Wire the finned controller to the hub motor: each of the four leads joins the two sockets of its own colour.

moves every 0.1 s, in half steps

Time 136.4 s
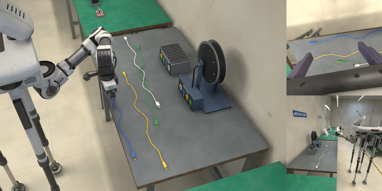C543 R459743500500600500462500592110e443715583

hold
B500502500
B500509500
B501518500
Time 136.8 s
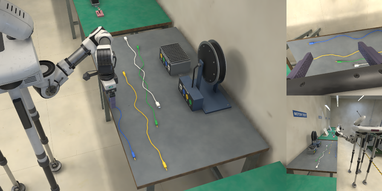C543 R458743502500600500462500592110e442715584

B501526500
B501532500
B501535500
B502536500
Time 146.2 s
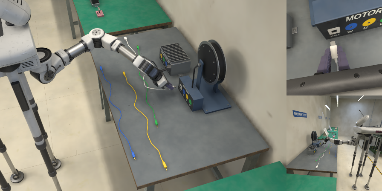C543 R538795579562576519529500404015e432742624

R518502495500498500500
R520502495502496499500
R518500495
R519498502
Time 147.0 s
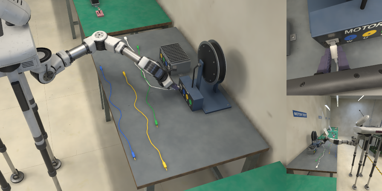C543 R545795579562576521531501405015e436744619

R511500504
R513500504
R516500505
R518500504
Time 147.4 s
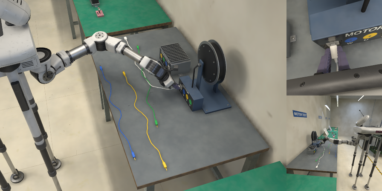C543 R546795579561577521531501405015e437744618

R522500507
R524502508
R527502509
R522500507
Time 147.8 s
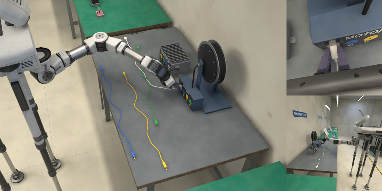C543 R547795579560577520531501405015e438744617

R519500506
R511500504
R503502501
R500500500
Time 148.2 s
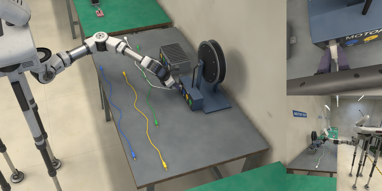C543 R547795579561577521531501405015e437744618

R499500498
hold
hold
R497500499500500500513
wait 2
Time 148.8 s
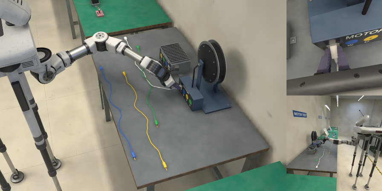C543 R547795579561576521531501405015e437744618

R497500499
hold
hold
R500498500
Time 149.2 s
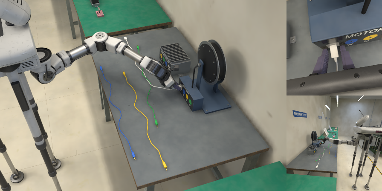C543 R547795579561576521531501405028e437744618

R497494499
R495490498
R492486497500502500500
R487482493500512500500
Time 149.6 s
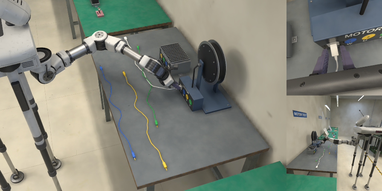C543 R546793579562576520530501404028e436743619

R482478487500522500500
R479476481500530500497
R476478474500536500500
R470480468500538500500
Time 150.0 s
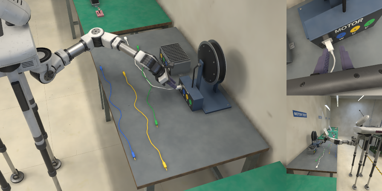C543 R541788574565576505506501400025e431741624

R466482464498538501500
R463488458498536501500
R464492455500536500500
R465496453500538500500
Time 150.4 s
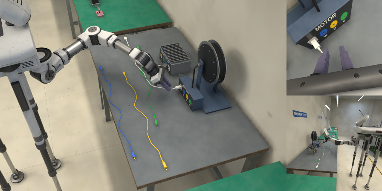C543 R534786566564576489482501402025e427741629

R467498452498538501500
R467500452498536501500
R467504452500536500500
R468504449500538500500
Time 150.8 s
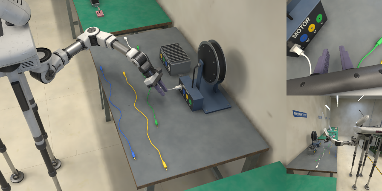C543 R525786554557576470453501412025e425744632

R468506449501538502500
R468508451501536502500
R470510455500536500500
R474510457500538500500
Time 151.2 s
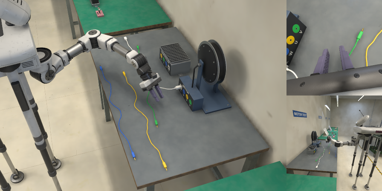C543 R519787545548576457433501426025e426748631

R476510461498538501500
R477510464498536501500
R479512468500536500500
R483512471500538500500
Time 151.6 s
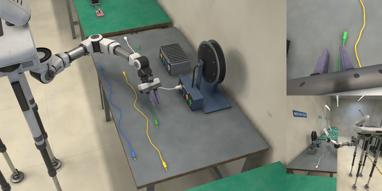C543 R514790536532576444413500450025e428755629

R485512474500538500500
R486512480500536500500
R488510486500536500500
R493508490500532500500
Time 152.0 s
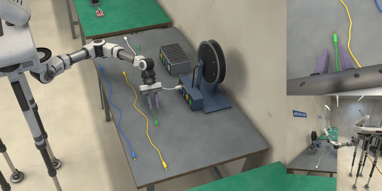C543 R511792532516576437403500476025e432760625

R496508493503524501500
R498506496502514499500
R497502499500506500500
hold
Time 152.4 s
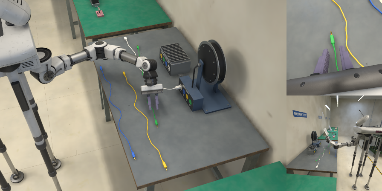C543 R511793532510577436401500485025e434762622

hold
hold
R504504489
R507510478
R510518466
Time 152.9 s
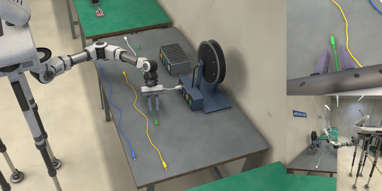C543 R511794530510577437401500485025e435762621

R511526459
R510532461
R508534467
R506530477
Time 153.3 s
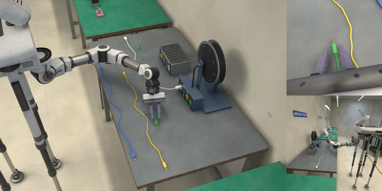C543 R513800521510577437401500485025e439764616

R503526485
R502520490
R499514494
R499508498
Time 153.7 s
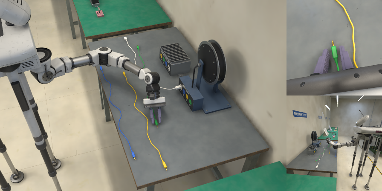C543 R514805519510577436401500485025e440767614

hold
hold
R500498500500500500474
hold
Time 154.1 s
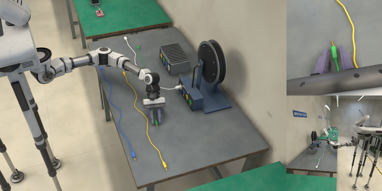C543 R514805519510577436401500485025e440767614

R500500500
hold
hold
hold
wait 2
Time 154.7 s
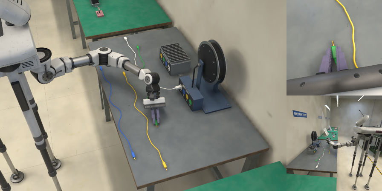C543 R514805519510577436401500485010e440767614

R500496500500498500500
R502490499500494500500
R503484501500484500500
R505480502500472500500
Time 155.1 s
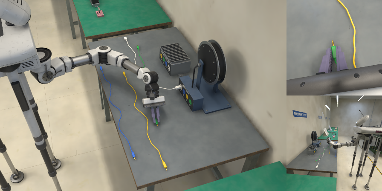C543 R514803519515577438403500476010e439765615

R509474504500466500500
R510468506500464500500
R513464509500464500500
R521460514500464500500
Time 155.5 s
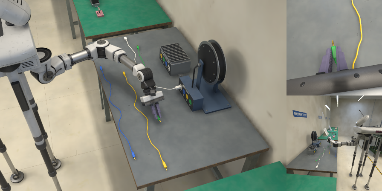C543 R517796521531577444413500451010e437757619

R529462521500464500500
R533464526500462500500
R538470530499462498500
R543478532499464498500
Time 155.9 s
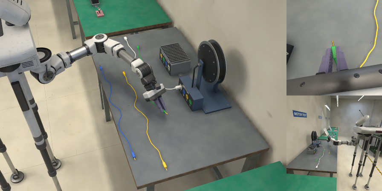C543 R524789526546576455430500429010e437748619

R547486535500464500500
R547490535500462500500
R548496536500462500500
R547500535500462500500
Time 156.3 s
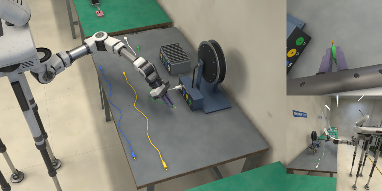C543 R535787534556577469452500412010e438743617

R546506533502464499500
R542510530502464499500
R539512528500462500500
R535514525500462500500
